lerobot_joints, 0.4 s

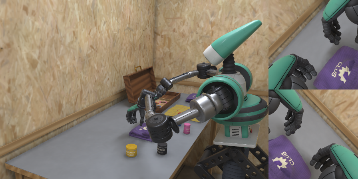R joints 98 47 -99 114 57 -55 57, 510 -62 90, -2 7 -100, 92 38 1, 38, tips 15 21 124, 21 73 125, 4 73 125, -13 73 122, -27 75 109. L joints 66 47 -64 115 50 -69 42, 509 77 88, -3 -7 -100, -92 39 0, 37, tips 15 -21 124, 21 -73 125, 4 -73 125, -13 -74 122, -27 -76 109. Torso joints 225. Base. Camera -141 1411 690, 44 -86 -26, -89 -46 2
{"right_j1.pos": 97.5, "right_j2.pos": 47.4, "right_j3.pos": -98.7, "right_j4.pos": 114.4, "right_j5.pos": 57.2, "right_j6.pos": -54.6, "right_j7.pos": 57.1, "right_grip.pos": 39, "right_thumb_x.pos": 14.8, "right_thumb_y.pos": 20.7, "right_thumb_z.pos": 124.2, "right_index_x.pos": 20.6, "right_index_y.pos": 73.4, "right_index_z.pos": 125.3, "right_middle_x.pos": 3.8, "right_middle_y.pos": 73.0, "right_middle_z.pos": 125.1, "right_ring_x.pos": -12.6, "right_ring_y.pos": 73.2, "right_ring_z.pos": 121.6, "right_little_x.pos": -27.4, "right_little_y.pos": 75.2, "right_little_z.pos": 108.8, "left_j1.pos": 66.3, "left_j2.pos": 47.0, "left_j3.pos": -64.2, "left_j4.pos": 115.1, "left_j5.pos": 50.3, "left_j6.pos": -68.7, "left_j7.pos": 42.2, "left_grip.pos": 39, "left_thumb_x.pos": 14.8, "left_thumb_y.pos": -20.7, "left_thumb_z.pos": 124.3, "left_index_x.pos": 21.1, "left_index_y.pos": -72.9, "left_index_z.pos": 125.3, "left_middle_x.pos": 4.0, "left_middle_y.pos": -73.0, "left_middle_z.pos": 125.4, "left_ring_x.pos": -12.6, "left_ring_y.pos": -73.6, "left_ring_z.pos": 121.7, "left_little_x.pos": -27.1, "left_little_y.pos": -75.6, "left_little_z.pos": 109.1, "t1.pos": 224.6, "forward.pos": 0.0, "left.pos": 0.0, "turn_left.pos": 0.0}

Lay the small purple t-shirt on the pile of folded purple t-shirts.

{"right_j1.pos": 94.7, "right_j2.pos": 44.7, "right_j3.pos": -98.6, "right_j4.pos": 107.3, "right_j5.pos": 56.4, "right_j6.pos": -52.2, "right_j7.pos": 61.4, "right_grip.pos": 39, "right_thumb_x.pos": 15.0, "right_thumb_y.pos": 21.0, "right_thumb_z.pos": 124.3, "right_index_x.pos": 20.6, "right_index_y.pos": 73.5, "right_index_z.pos": 125.2, "right_middle_x.pos": 3.8, "right_middle_y.pos": 73.5, "right_middle_z.pos": 125.1, "right_ring_x.pos": -12.6, "right_ring_y.pos": 73.3, "right_ring_z.pos": 121.5, "right_little_x.pos": -27.4, "right_little_y.pos": 75.4, "right_little_z.pos": 108.8, "left_j1.pos": 65.1, "left_j2.pos": 43.5, "left_j3.pos": -64.3, "left_j4.pos": 107.6, "left_j5.pos": 48.2, "left_j6.pos": -66.4, "left_j7.pos": 46.1, "left_grip.pos": 39, "left_thumb_x.pos": 14.9, "left_thumb_y.pos": -20.9, "left_thumb_z.pos": 124.3, "left_index_x.pos": 21.1, "left_index_y.pos": -72.6, "left_index_z.pos": 125.3, "left_middle_x.pos": 4.1, "left_middle_y.pos": -73.0, "left_middle_z.pos": 125.4, "left_ring_x.pos": -12.6, "left_ring_y.pos": -73.6, "left_ring_z.pos": 121.7, "left_little_x.pos": -27.1, "left_little_y.pos": -75.3, "left_little_z.pos": 109.1, "t1.pos": 224.7, "forward.pos": 0.1, "left.pos": 0.1, "turn_left.pos": 0.0}
